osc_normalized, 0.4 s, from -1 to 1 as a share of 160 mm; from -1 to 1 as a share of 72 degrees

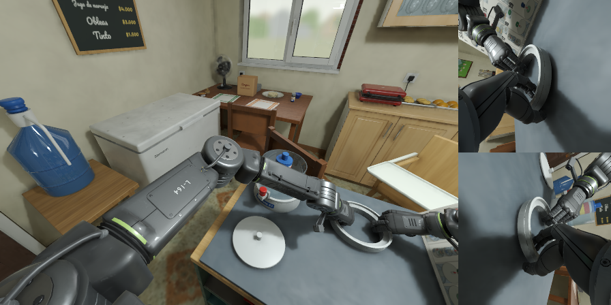R 640 -241 30, 41 11 -91, -26 97 0, 32, tips 13 17 104, 20 62 105, 5 62 105, -8 34 56, -18 33 50. L 601 -97 30, 41 11 -91, -26 97 0, 34, tips 13 -16 104, 20 -63 106, 5 -63 105, -9 -34 55, -18 -33 50. Base. Head 30 35. Camera 131 42 553, 71 41 -58, 50 -87 0

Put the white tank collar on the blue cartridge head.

[-0.002, -0.001, -0.001, 0.000, 0.000, 0.000, 0.52, -0.001, 0.028, 0.000, 0.000, -0.038, 0.000, 0.000, -0.028, 0.000, 0.000, 0.000, 0.000, 0.000, 0.000, 0.000, -0.001, 0.001, -0.003, 0.000, 0.000, 0.000, 0.49, 0.001, -0.027, 0.000, 0.000, 0.046, 0.000, 0.000, 0.030, 0.000, 0.000, 0.000, 0.000, 0.000, 0.000, 0.000, 0.000, 0.000, 0.000, 0.000, 0.000]
